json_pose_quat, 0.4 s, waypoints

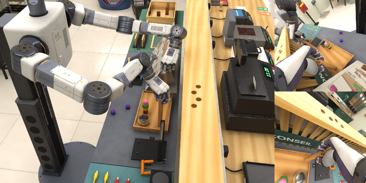R 602 -64 999, 0 0 -100, 92 -39 0, 15, tips 14 32 124, 24 61 125, 6 62 125, -10 42 57, -22 41 51. L 610 166 1000, 0 0 -100, 36 93 0, 15, tips 15 -32 124, 24 -62 125, 6 -62 125, -10 -41 57, -21 -41 52. Camera 659 -1074 1887, -13 76 -64, 99 15 -2
{"right": {"position": [0.602, -0.064, 0.999], "rotation": [0.000, -0.833, -0.553, -0.003], "gripper": 0.015, "thumb": [0.014, 0.032, 0.124], "index": [0.024, 0.061, 0.125], "middle": [0.006, 0.062, 0.125], "ring": [-0.010, 0.042, 0.057], "little": [-0.022, 0.041, 0.051]}, "left": {"position": [0.610, 0.166, 1.000], "rotation": [0.001, 0.182, 0.983, -0.002], "gripper": 0.015, "thumb": [0.015, -0.032, 0.124], "index": [0.024, -0.062, 0.125], "middle": [0.006, -0.062, 0.125], "ring": [-0.010, -0.041, 0.057], "little": [-0.021, -0.041, 0.052]}}

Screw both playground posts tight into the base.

{"right": {"position": [0.601, -0.063, 1.000], "rotation": [0.000, -0.870, -0.493, 0.002], "gripper": 0.022, "thumb": [0.013, 0.028, 0.124], "index": [0.024, 0.065, 0.125], "middle": [0.006, 0.067, 0.125], "little": [-0.021, 0.041, 0.052]}, "left": {"position": [0.610, 0.167, 1.000], "rotation": [0.003, 0.249, 0.968, 0.000], "gripper": 0.022, "thumb": [0.015, -0.028, 0.124], "index": [0.024, -0.067, 0.125], "middle": [0.006, -0.066, 0.125], "ring": [-0.010, -0.040, 0.058], "little": [-0.021, -0.040, 0.053]}}
